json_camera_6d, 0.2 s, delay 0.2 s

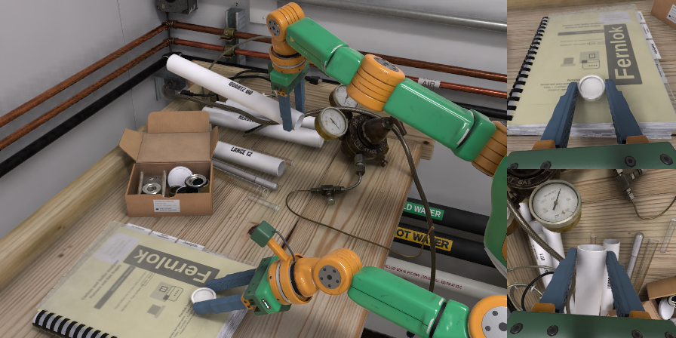R 83 -106 1106, 12 66 74, -56 66 -50, 40. L -70 198 833, -80 27 54, 35 -52 78, 38. Camera 1611, 0 -83 -56
{"right": {"position": [0.083, -0.106, 1.106], "rotation": [0.822, 0.353, -0.448, -0.558, 0.659, -0.504], "gripper": 0.040}, "left": {"position": [-0.070, 0.198, 0.833], "rotation": [-0.497, -0.806, -0.322, 0.347, -0.524, 0.778], "gripper": 0.038}}

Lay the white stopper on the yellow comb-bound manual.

{"right": {"position": [0.083, -0.106, 1.106], "rotation": [0.822, 0.353, -0.447, -0.558, 0.660, -0.504], "gripper": 0.000}, "left": {"position": [-0.070, 0.201, 0.836], "rotation": [-0.507, -0.801, -0.317, 0.347, -0.526, 0.776], "gripper": 0.028}}
